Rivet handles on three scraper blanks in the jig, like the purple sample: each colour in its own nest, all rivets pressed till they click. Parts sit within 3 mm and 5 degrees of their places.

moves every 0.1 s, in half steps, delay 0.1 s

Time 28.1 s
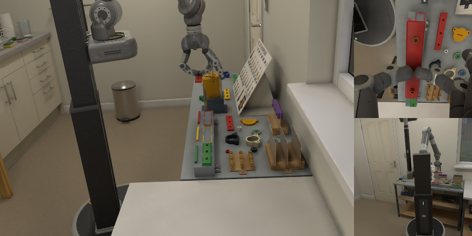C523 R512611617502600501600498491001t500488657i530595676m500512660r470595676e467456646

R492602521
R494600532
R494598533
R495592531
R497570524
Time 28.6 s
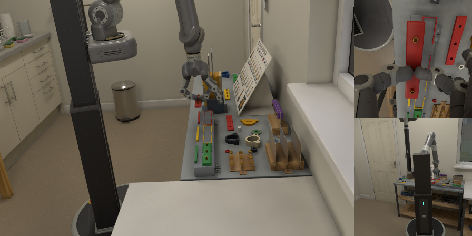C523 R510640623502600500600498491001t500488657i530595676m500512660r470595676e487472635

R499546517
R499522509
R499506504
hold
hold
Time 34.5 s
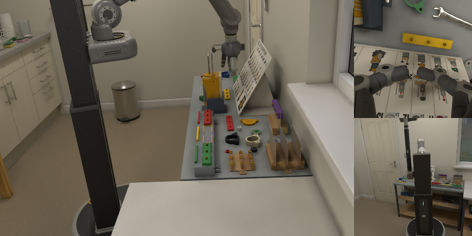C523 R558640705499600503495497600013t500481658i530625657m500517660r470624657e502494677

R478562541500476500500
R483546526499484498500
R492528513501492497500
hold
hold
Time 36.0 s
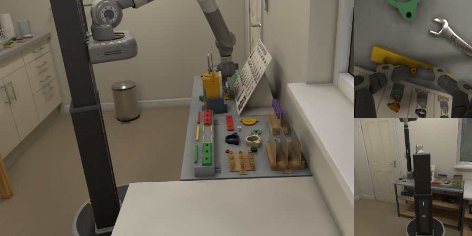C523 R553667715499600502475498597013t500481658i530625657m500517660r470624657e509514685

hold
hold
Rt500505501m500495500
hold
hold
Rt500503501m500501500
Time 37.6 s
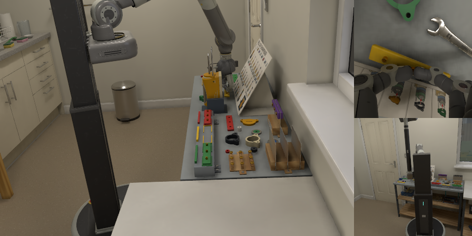C523 R553661716500600503475497597000t500487657i530610668m500511660r470609669e508510685

R451482531r500492505
R437492540i500494503r500492504
R428498545r500493503
R426500545
R426500545i500496502r500497502
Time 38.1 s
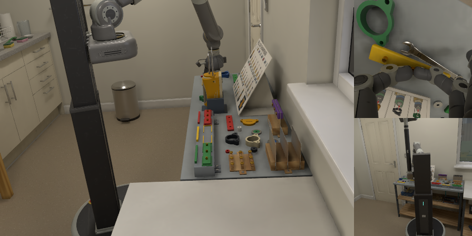C523 R537658725500600503475497597000t500487657i530600674m500511660r470597675e501503692

R426500545
R435504540i500496502r500498501
R449514531
R468526519501498502500
R487532506
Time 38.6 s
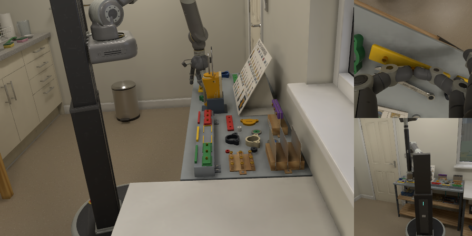C523 R519660736499600502475498597000t500487657i530596676m500511660r470594677e493500704

R498530501
R500524500
R500516500t500511493m500482489
Rt500501500m500499500
Rt500498500m500501500
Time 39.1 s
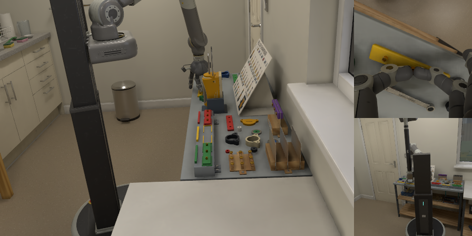C523 R519667736499600503474497597000t500487657i530596676m500511660r470595676e495506706

R500504500t500497500m500503500
Rt500496500m500503500
Rt500495500i500508496m500505500r500506497
Ri500517490r500520489
Ri500517490m500502500r500519490
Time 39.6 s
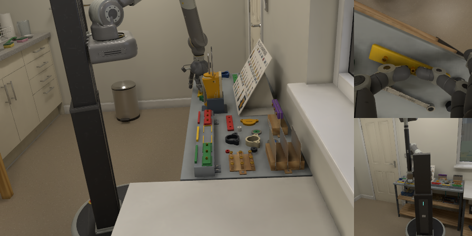C523 R519667736499600504474496597011t500482657i530600674m500516660r470598675e495506705

Rt500498501i500516489r500522485
Ri500513490r500512490
R499494498i500510492r500507494
R500484500r500505496
R500474500500498500500r500503497
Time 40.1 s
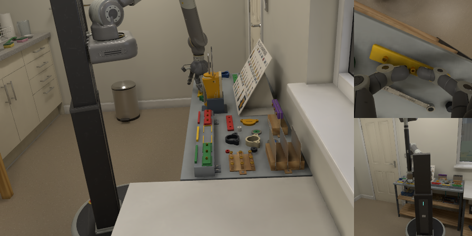C523 R519666736499600503474497597013t500481658i530623658m500517660r470620661e494506706

R500472500500490500500i500501499r500503497
R502476499500482500500
R500484500500472500500
R500490500500466500500r500501499
R500496500500466500500
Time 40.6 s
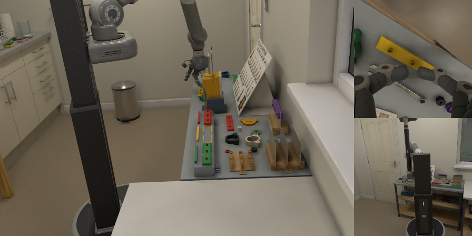C523 R519660736499600503458497591014t500480658i530625657m500517660r470624657e494501703

R500498500500466500500
R500498500500464500500
R500496500500464500500e504500492
R500496500500464500500
R500496500500464500500
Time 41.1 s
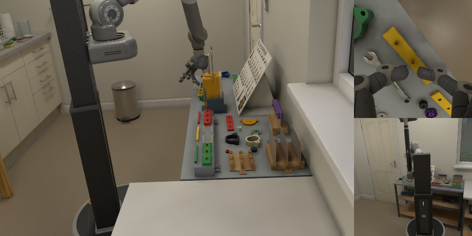C523 R519659736498600502430497571014t500480658i530625657m500517660r470625657e496501700

R499498498501466502500
R499498498501466502500
R500496500500464500500
R500496500500464500500
R500496500500464500500
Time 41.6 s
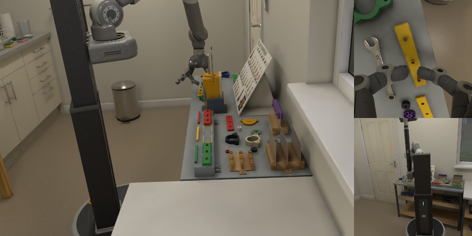C523 R519658736497600501409497542014t500480658i530625657m500517660r470625657e498501697

R501496497500466500500
R500496500500468500500
R498496501500472500500
R500496500500478500500
R500498500500488500500
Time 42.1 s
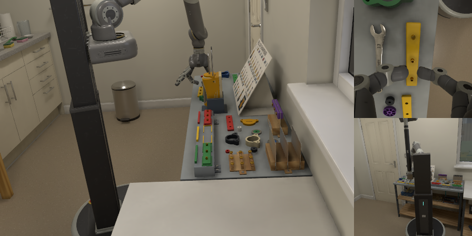C523 R519657736497600500401497513014t500480658i530625657m500517660r470625657e500501694

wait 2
R500500500500500500500
hold
R500508500500502500500
R500526500500506500500
R498536501500506500500
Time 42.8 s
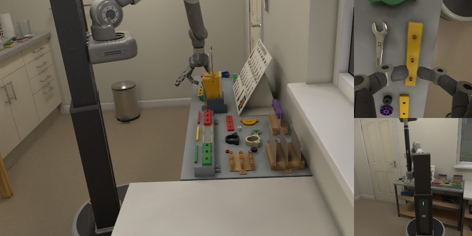C523 R519658736497600500401497510014t500480658i530625657m500517660r470625657e500502694

R498536501
R500530500
R500524500
R500514500
hold
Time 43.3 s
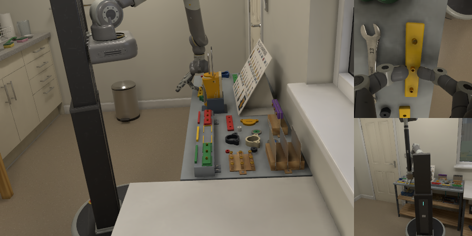C523 R519667736496600500401496513014t500480658i530625657m500517660r470625657e502509697

Rt500500501
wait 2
Rt500504501m500495500
hold
Rt500504500m500495500
Rt500504500m500501500
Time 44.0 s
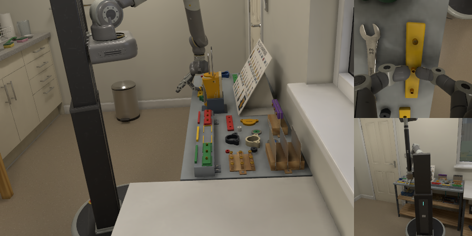C523 R519667736497600500401497513007t500484658i530625657m500514660r470625657e502509697

Rm500501500
Rt500504501
Rt500505497i500497503m500487493r500497503
Rt500512492i500494505m500474484r500493506
Rt500517487i500493506m500467476r500493506
Ri500492506m500469478r500492506
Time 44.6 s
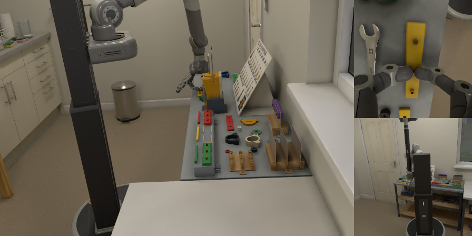C523 R518667736497600500401497513002t500487657i530622659m500512659r470622659e502509697

R500500500t500519487i500492506m500468477r500492506
R500494500i500492506r500492506
R501478497500504500500i500492505m500468476r500492505
R500460494500506500500t500519486i500492505r500492505
R500440487500514500500i500492505r500492505
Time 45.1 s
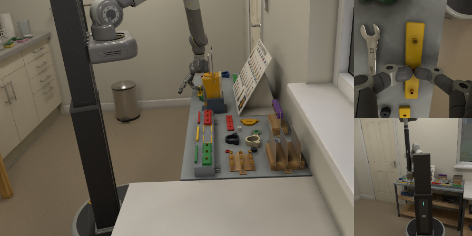C523 R519665736497600500401497514001t500487658i530610668m500511660r470610669e501507696

R502418480501524502500i500492505r500492505
R502404474501530502500e471418463
R501400470500534500500e463416464
R501400470498536501500e461420458
R503400470499538503500
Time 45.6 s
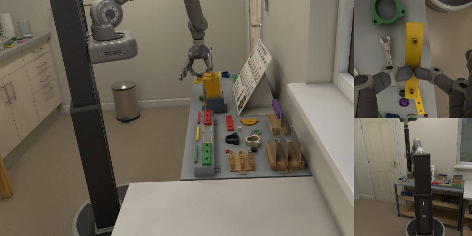C523 R519645731497600502406497533001t500487658i530600675m500511660r470600675e494488687

R503402465499540503500
R504402461498542501500
R502406455500546500500
R502410449501548502500
R503418438499552503500
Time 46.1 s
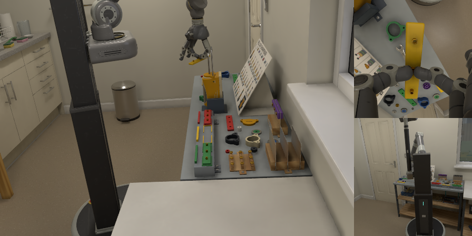C523 R520615720498600503429497570001t500487658i530599675m500511660r470599675e480467674

R502424428499556503500
R500432422498558501500
R502438415498560501500
R502448411499560503500
R500456405499562503500
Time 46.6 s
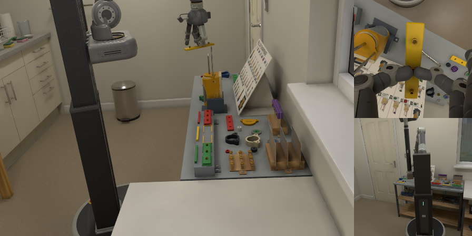C523 R520596703499600503469497595001t500487658i530599675m500511660r470599675e462454663

R500462403498562501500
R499468401498562501500
R498476399498560501500
R498482398498560501500
R495490396499560503500
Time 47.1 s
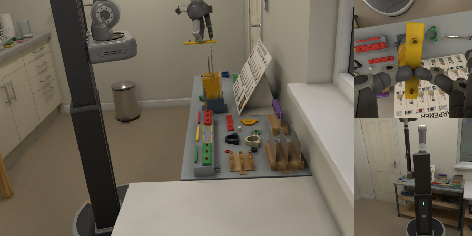C523 R520585676501600504529496596001t500487658i530599675m500511660r470599675e448448655

R495496396498558501500
R496508398498556501500
R492518399498554501500
R490528400498550501500
R490538404498546501500
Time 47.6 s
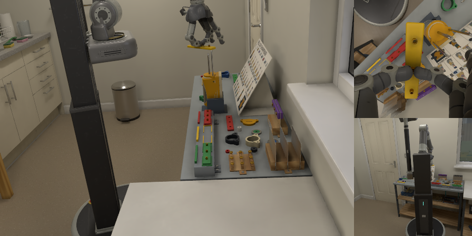C523 R519585644502600502579497561001t500487658i530599675m500511660r470599675e446448650

R489548409498540501500
R486558414497536499500
R484566421497532499500
R484570427500526500500
R484576434500522500500
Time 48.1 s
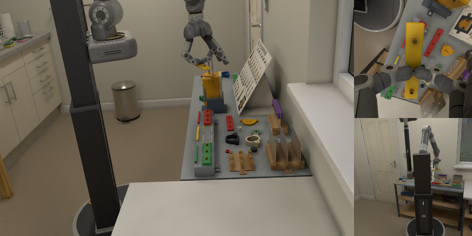C523 R515600619502600501596498526001t500487658i530599675m500511660r470599675e458452643

R483580436497520499500
R482582439497518499500
R483582442499516498500
R483584442499516498500
R485584442497516499500
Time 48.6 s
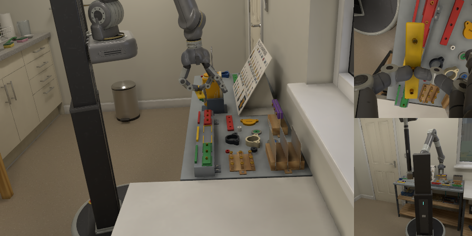C523 R510622602502600501600498507001t500487658i530599675m500511660r470599675e475464628

R484584446497514499500
R486580450499514498500
R488568458499512498500
R490552470500508500500
R495530485
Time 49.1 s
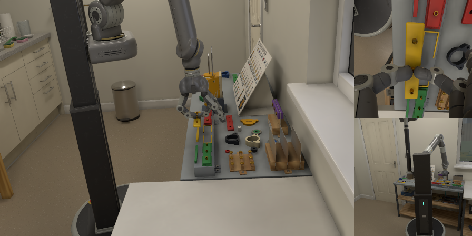C523 R507643588502600500600498493001t500487658i530599675m500511660r470599675e484481609

R499510496497502499500
R500500500
hold
hold
R516508497501498497500
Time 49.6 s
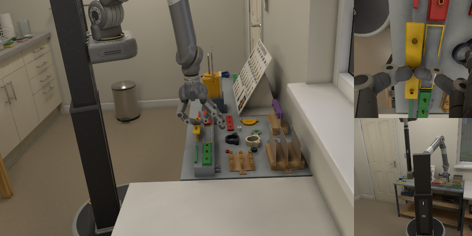C523 R506648585502600499599498490001t500487658i530599675m500511660r470599675e485485606

R531516492503498497500
R540520487505500496500
R542522486
R527522491501500497500
R512520498
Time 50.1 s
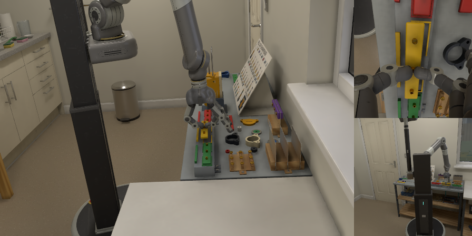C523 R514653582505600502599496491001t500487658i530599675m500511660r470599675e487490602

R504514499
R500508500502500499500
R500506500
R500506500
hold
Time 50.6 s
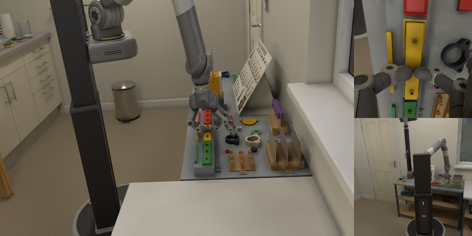C523 R516656582505600503599495491001t500487658i530599675m500511660r470599675e488494600

hold
hold
hold
R498506501
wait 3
R499506503
hold
R498502501
hold
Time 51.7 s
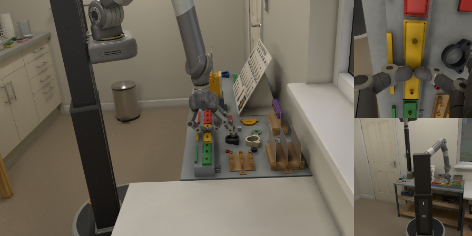C523 R515657582505600503599495491002t500487657i530599675m500512660r470599675e488494600

hold
Rt500515489m500475483
Rt500505497m500491496
R500502500t500499500m500501500
Rt500498500m500502500
Rt500496500m500503500
Rt500495500m500503500
Rt500493501i500512492m500505500r500512492
Rt500494501i500519488m500505500r500515491
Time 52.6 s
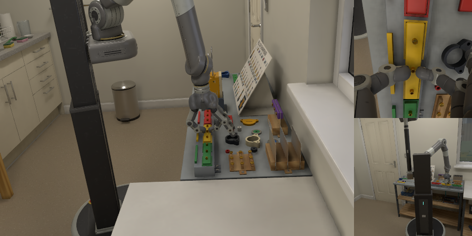C523 R515657582505600503599495491009t500483657i530600675m500515660r470600675e488494600

Rt500495501i500519487m500505500r500516489
Rt500496501i500512490m500501500r500514490
R498498501m500499500r500510492
R498488501i500505496r500507494
R500474500t500499501i500507494
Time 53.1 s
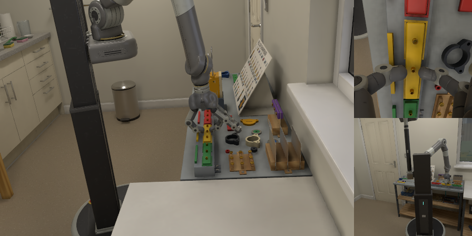C523 R515656582505600503599495491018t500478658i530617663m500519660r470622659e488494600

R500466500t500502500r500501499
R500464500r500504496e495472523
R502466499i500503497
R501470502r500504496
R500484500i500503497r500504496
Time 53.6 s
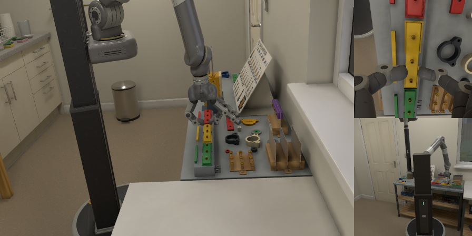C523 R515648582505600503599495491016t500479658i530623659m500518660r470622660e486487604

R500496500
hold
hold
Rt500498503i500502498m500503503r500503498
Rt500483514i500494504m500518513r500495504
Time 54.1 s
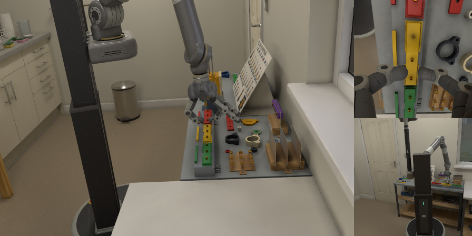C523 R515646582505600503599495491016t500479658i530622659m500518660r470622660e485485605

Rt500460521i500486510m500544520r500484511
Rt500443516i500479513m500558514r500474516
Rt500448506i500478511m500551504r500474514
Rt500463497i500487505
Rm500513497
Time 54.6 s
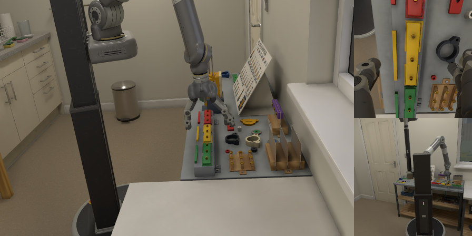C523 R515646582505600503599495491140t500420680i530593678m500583680r470595676e485485605

Rt500492497
hold
R500490500
R500476500
R500466500
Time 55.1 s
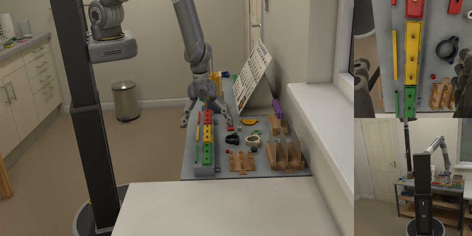C523 R515644582505600503599495491153t500408676i530591678m500590678r470591678e485485606

R498466501
R500476500
hold
hold
hold
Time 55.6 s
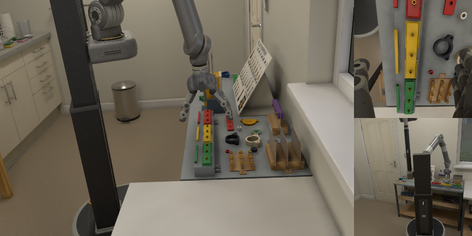C523 R515638582505600503599495491153t500407676i530591678m500590678r470591678e482480609

hold
B500500499
B500500495
B500500488
B500500482
B500500477
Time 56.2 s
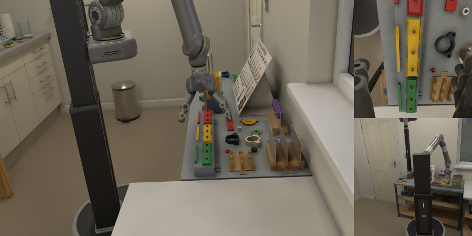C523 R514639579505600503599495488153t500407676i530591678m500590678r470591678e482480608

R499500498 B500500471
B500500465
B500500460
B500500455
B500500450
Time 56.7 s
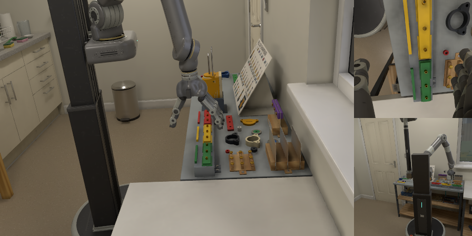C523 R505639568506600502597495477153t500407676i530591678m500590678r470591678e476480599

B500500446
R497500499 B500500442
B500500437
B500500433
B500500430
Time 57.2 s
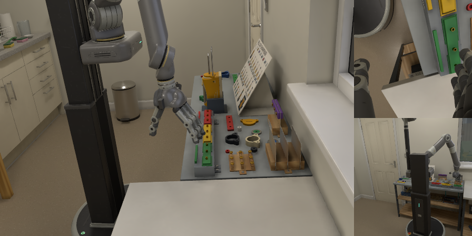C523 R482639547506600501589495455153t500407676i530591678m500590678r470591678e464480585

B500500427
B500500424
B500500422
B500500420
B500500418
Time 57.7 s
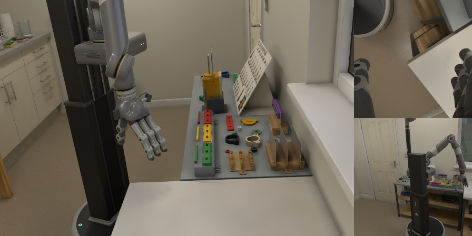C523 R449639529506600499572495431153t500407676i530591678m500590678r470591678e443480572

B500500417
B500500417
B500500417
B500500416
B500500417
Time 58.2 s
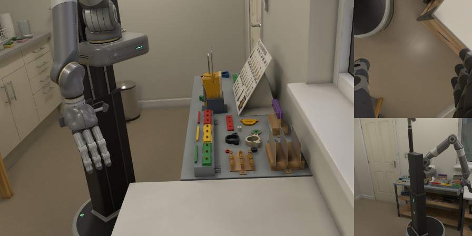C523 R413639522506600498549495413153t500407676i530591678m500590678r470591678e416480564

B500500418
B500500419
B500500421
B500500423
B500500426
